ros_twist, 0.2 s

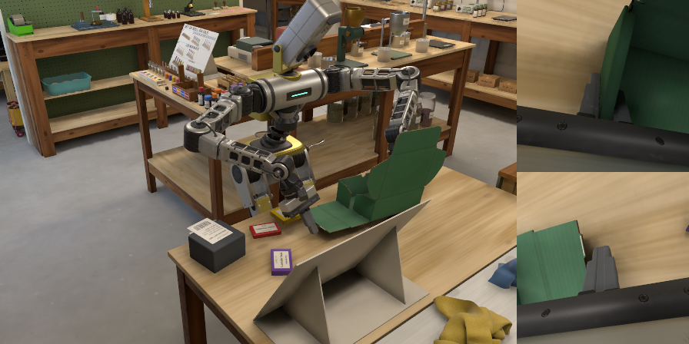R 545 -288 39, 44 24 -87, 1 -97 -26, 0. L 544 124 23, 43 -11 -90, 1 -99 12, 9. Base. Camera 1436 -1091 842, -74 50 -46, 57 82 -1

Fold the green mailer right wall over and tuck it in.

right_twist: {linear: {x: -0.001, y: 0.037, z: -0.043}, angular: {x: 0.00, y: 0.00, z: 0.00}}
right_gripper: {position: 0.000}
left_twist: {linear: {x: 0.000, y: 0.000, z: 0.000}, angular: {x: 0.00, y: 0.00, z: 0.00}}
left_gripper: {position: 0.007}
cmd_vel: {linear: {x: 0.000, y: 0.000}, angular: {z: 0.00}}
